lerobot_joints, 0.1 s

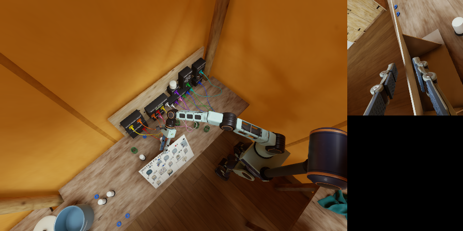R joints -29 63 3 45 49 73 -60, 523 537 281, -33 68 -65, 87 -5 -49, 35. Torso joints 417. Base. Camera 264 626 1453, 31 -26 -91, -68 -73 -3
{"j1.pos": -29.4, "j2.pos": 63.2, "j3.pos": 3.3, "j4.pos": 45.5, "j5.pos": 48.6, "j6.pos": 73.3, "j7.pos": -60.3, "grip.pos": 25, "t1.pos": 417.3, "forward.pos": 0.0, "left.pos": 0.0, "turn_left.pos": 0.0}

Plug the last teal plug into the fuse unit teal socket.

{"j1.pos": -28.1, "j2.pos": 60.7, "j3.pos": 3.2, "j4.pos": 43.7, "j5.pos": 47.7, "j6.pos": 77.2, "j7.pos": -57.7, "grip.pos": 25, "t1.pos": 417.3, "forward.pos": 0.2, "left.pos": 0.0, "turn_left.pos": 0.0}
